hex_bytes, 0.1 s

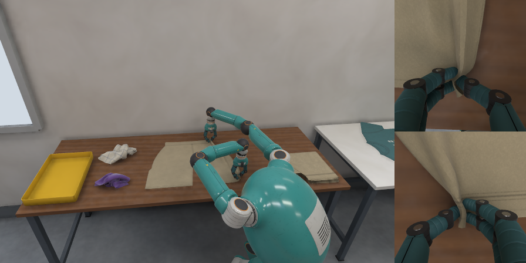R 98 1054 1615, 0 100 0, -99 0 -10, 1, tips 0 -7 146, 12 11 146, -12 12 147. L 256 1050 1203, 0 100 1, 99 0 10, 0, tips 0 2 144, 12 -11 146, -12 -12 147. Base. Camera 1877, 0 52 85, 100 0 0

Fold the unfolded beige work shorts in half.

8048057B780480B7FFFFF8008008008008008008008008008017DF7827FA7F6801FFF800800800800800800800800800800800800
